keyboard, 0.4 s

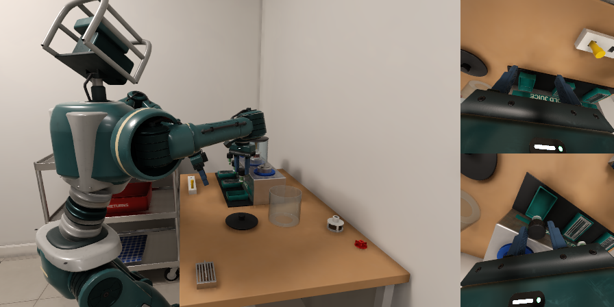R 52 367 1117, 0 100 0, -81 0 59, 41. L -111 403 1104, 33 94 6, -18 0 98, 76. Base. Camera 504, 0 25 97, 100 0 0

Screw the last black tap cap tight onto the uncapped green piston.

R> q19 x21
